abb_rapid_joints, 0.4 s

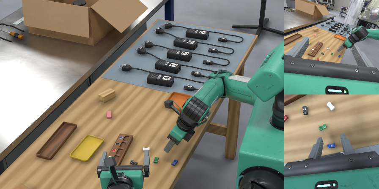R joints 59 43 -65 141 -130 109 91, 442 -168 75, 44 -4 -90, -15 -99 -3, 45. L joints 25 36 6 132 -78 68 -16, 462 174 303, 30 -95 -8, -95 -30 5, 110. Torso joints 587. Camera 15 1096 1207, 32 -76 -56, -93 -36 -4
T_ROB_R: MoveAbsJ [59.3,43.4,-65.1,141.5,-129.9,109.4,90.7], vmax, fine, tool0;
T_ROB_R: g_MoveTo 45.0;
T_ROB_L: MoveAbsJ [25.3,35.6,5.6,132.3,-78.2,68.0,-15.8], vmax, fine, tool0;
T_ROB_L: g_MoveTo 110.0;
Set_torso [586.7];

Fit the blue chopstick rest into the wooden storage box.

T_ROB_R: MoveAbsJ [63.6,41.4,-74.7,141.3,-129.2,107.4,97.5], vmax, fine, tool0;
T_ROB_L: MoveAbsJ [25.4,35.6,5.6,132.3,-78.2,68.0,-15.7], vmax, fine, tool0;
